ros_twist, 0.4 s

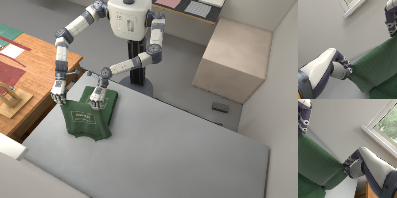R 802 -177 303, 38 12 -92, 89 22 40, 3, tips 12 33 124, 22 49 125, 5 54 128, -13 49 123, -28 49 109. L 783 19 305, 39 -5 -92, -92 2 -39, 0, tips 20 -34 124, 21 -50 126, 3 -46 125, -12 -47 121, -28 -49 109. Base. Camera 1251 461 1299, -53 -12 -84, -27 96 4

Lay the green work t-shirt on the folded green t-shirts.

right_twist: {linear: {x: -0.073, y: -0.007, z: -0.057}, angular: {x: -0.01, y: 0.18, z: 0.00}}
right_gripper: {position: 0.000}
right_thumb: {thumb_x: 0.000, thumb_y: 0.000, thumb_z: 0.000}
right_index: {index_x: 0.000, index_y: 0.000, index_z: 0.000}
right_middle: {middle_x: 0.000, middle_y: 0.000, middle_z: 0.000}
right_ring: {ring_x: 0.000, ring_y: 0.000, ring_z: 0.000}
right_little: {little_x: 0.000, little_y: 0.000, little_z: 0.000}
left_twist: {linear: {x: -0.074, y: -0.008, z: -0.056}, angular: {x: -0.01, y: 0.17, z: -0.01}}
left_gripper: {position: 0.000}
left_thumb: {thumb_x: 0.000, thumb_y: 0.000, thumb_z: 0.000}
left_index: {index_x: 0.000, index_y: 0.000, index_z: 0.000}
left_middle: {middle_x: 0.000, middle_y: 0.000, middle_z: 0.000}
left_ring: {ring_x: 0.000, ring_y: 0.000, ring_z: 0.000}
left_little: {little_x: 0.000, little_y: 0.000, little_z: 0.000}
cmd_vel: {linear: {x: 0.000, y: 0.000}, angular: {z: 0.000}}
